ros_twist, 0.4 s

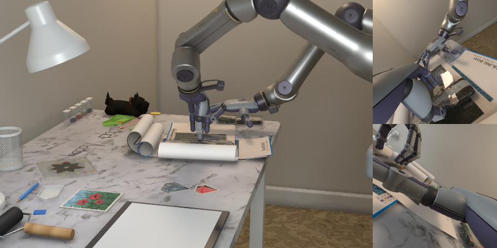R 641 168 726, 33 29 -90, 69 58 44, 98, tips 134 1 35, 28 116 137, 5 116 138, -21 151 116. L 541 361 792, -2 -6 -100, -59 80 -3, 55, tips 17 -16 137, 26 -88 138, 6 -87 138, -15 -88 134. Camera -645 1591 1284, 69 -68 -26, -70 -71 0

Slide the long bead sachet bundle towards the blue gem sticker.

right_twist: {linear: {x: 0.000, y: 0.000, z: 0.000}, angular: {x: 0.00, y: 0.00, z: 0.00}}
right_gripper: {position: 0.084}
right_thumb: {thumb_x: 0.000, thumb_y: 0.000, thumb_z: 0.000}
right_index: {index_x: 0.000, index_y: 0.000, index_z: 0.000}
right_middle: {middle_x: 0.000, middle_y: 0.001, middle_z: -0.004}
right_ring: {ring_x: 0.000, ring_y: 0.000, ring_z: 0.000}
left_twist: {linear: {x: -0.003, y: 0.004, z: 0.102}, angular: {x: 0.48, y: 0.36, z: 0.08}}
left_gripper: {position: 0.056}
left_thumb: {thumb_x: 0.000, thumb_y: 0.000, thumb_z: 0.000}
left_index: {index_x: 0.000, index_y: 0.000, index_z: 0.000}
left_middle: {middle_x: 0.000, middle_y: 0.000, middle_z: 0.000}
left_ring: {ring_x: 0.000, ring_y: 0.000, ring_z: 0.000}
